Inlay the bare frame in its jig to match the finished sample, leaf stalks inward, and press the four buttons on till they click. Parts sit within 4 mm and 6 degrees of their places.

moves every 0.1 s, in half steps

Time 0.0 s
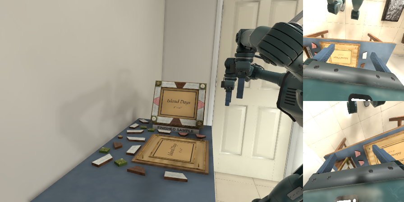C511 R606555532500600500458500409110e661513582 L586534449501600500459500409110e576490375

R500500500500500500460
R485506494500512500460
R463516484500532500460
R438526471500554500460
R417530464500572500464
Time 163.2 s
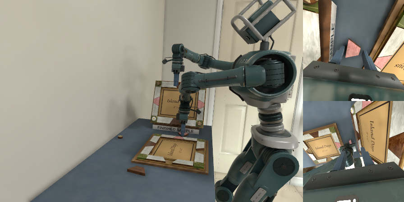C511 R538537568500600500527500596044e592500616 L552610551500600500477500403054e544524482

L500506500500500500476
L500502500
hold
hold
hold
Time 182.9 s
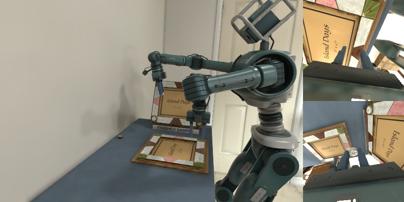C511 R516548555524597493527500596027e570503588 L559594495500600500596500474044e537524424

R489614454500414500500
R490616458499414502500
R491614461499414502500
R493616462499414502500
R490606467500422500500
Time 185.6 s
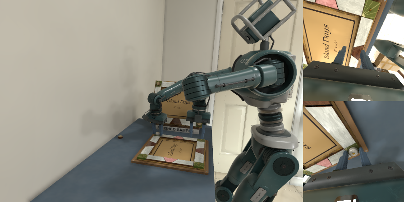C511 R512605538514597520416500555034e565528564 L559594495500600500596500474044e537524424

R500496500
R500490500
R500488500488500508500
R500492500467500521500
R502494501464500523500
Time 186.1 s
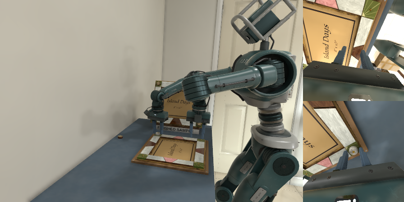C511 R512603538504600506416500555034e567527574 L559594495500600500596500474044e537524424

R502494501478500515500
R501498498492500503478
R500500500500500500500
hold
hold
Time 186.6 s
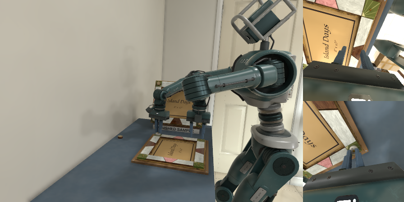C511 R512602538500600501416499554012e569526581 L559594495500600500596500474044e537524424

hold
hold
R499500502498500499500
R499498502497500501508
R501488503
R501478503500500500530
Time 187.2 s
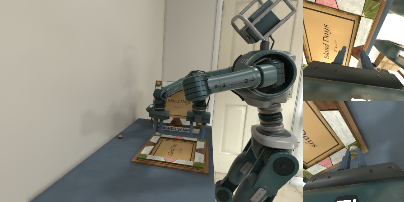C511 R512601538500600500416500554020e569526582 L559594495500600500596500474044e537524424

R499472502
R500474500
R500480500
R500488500
hold
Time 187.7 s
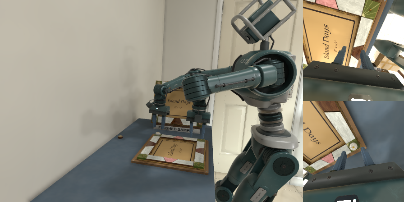C511 R512595538500600500416500554044e569523583 L559594495500600500596500474044e537524424

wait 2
R500500500
R501496503
R507476518
R512452538
R518430558
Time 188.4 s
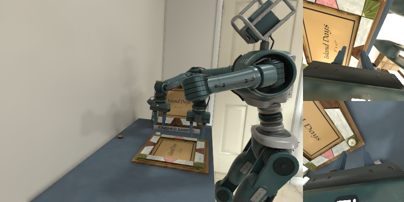C511 R513590542500600500416499554044e570520588 L559594495500600500596500474044e537524424

R523416569
R521416568
R518428558499500497500
R515444546
R511460531
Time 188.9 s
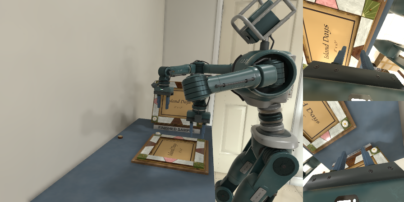C511 R519569559500600500416500554044e579509603 L559594495500600500596500474044e537524424

R506480516
hold
hold
hold
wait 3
R500502500
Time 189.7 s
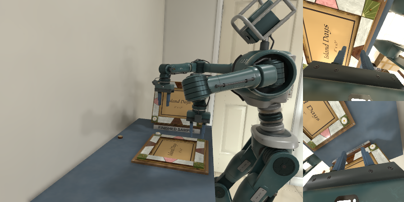C511 R519567561500600500416500554044e580508605 L559594495500600500596500474044e537524424

hold
hold
hold
B504498500
B514492500
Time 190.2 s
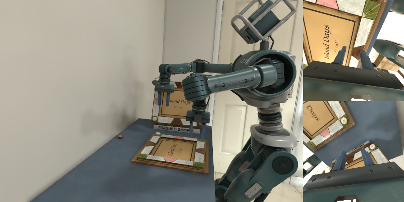C511 R519567561500600500416500554044e579508605 L559594495500600500596500474044e537524424

B527483500
B538476500
B543473500
B542474500
B536478500
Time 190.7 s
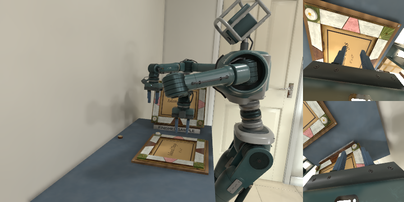C511 R503567578500600500416501554044e564508622 L543594512500600500596500474044e521524441

B524486500
R501498498
hold
hold
hold
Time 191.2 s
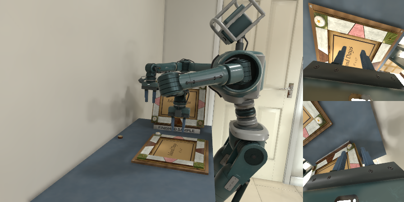C511 R499567582500600500416500554044e559508626 L539594517500600500596500474044e516524446

hold
hold
hold
hold
hold
